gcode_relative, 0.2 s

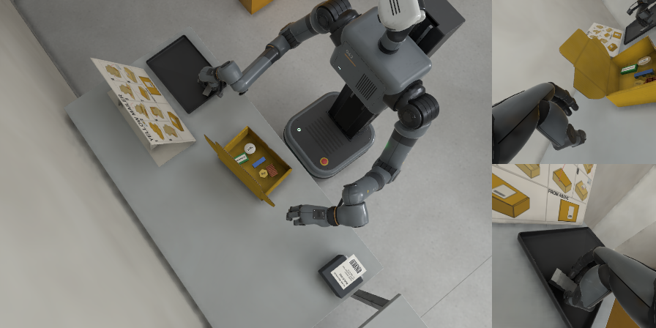R 520 -411 23, 1 0 -100, 47 -88 1, 24, tips 17 25 123, 25 66 125, 6 66 125, -13 40 67. L 576 270 194, 35 -9 -93, -68 66 -32, 40, tips 17 -19 123, 26 -75 125, 6 -75 125, -13 -40 67. Base. Camera 792 248 1511, -13 -18 -97, -81 58 0

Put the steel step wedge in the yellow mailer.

T1 G91 G1 X0.0 Y0.0 Z0.0 A0.0 B0.0 C0.0 S23.1
T1 M100 (thumb) 0.0 -3.8 0.1
T1 M100 (index) -0.3 -3.2 0.1
T1 M100 (middle) 0.0 -3.3 0.1
T2 G91 G1 X0.0 Y0.0 Z0.0 A0.0 B0.0 C0.0 S40.5
